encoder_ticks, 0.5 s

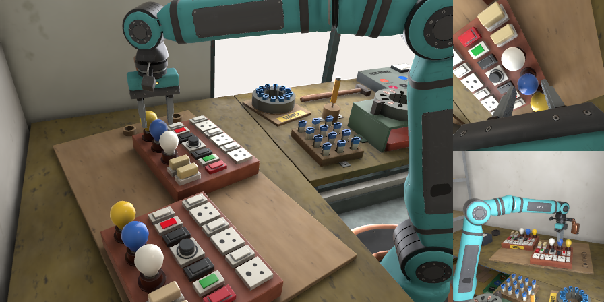R joints 26 11 89 0 80 61, 702 -306 133, 0 0 -100, 100 6 0, 52. Base. Camera 747 477 568, -23 -80 -56, -97 26 3
2339,2177,3061,2049,2955,2744,52,0,0,2048

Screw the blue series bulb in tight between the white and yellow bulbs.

2338,2175,3064,2047,2951,1993,52,0,0,2048
